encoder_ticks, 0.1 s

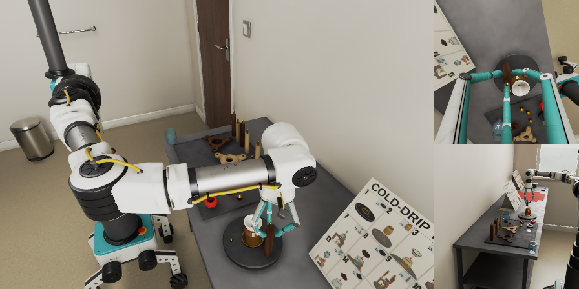R joints 98 82 -92 72 -89 92 43, 489 -604 895, -1 2 -100, -61 79 3, 26, tips 0 -18 199, 17 10 200, -17 10 200. Torso joints 288. Base. Camera 230 -982 1497, 25 78 -57, 94 -34 -5
3168,2977,1003,2868,1033,3098,2535,26,0,-18,199,17,10,200,-17,10,200,288,0,0,2048

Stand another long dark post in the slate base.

3169,2977,1003,2867,1032,3100,2535,30,0,-22,200,19,11,200,-19,12,200,288,0,0,2048
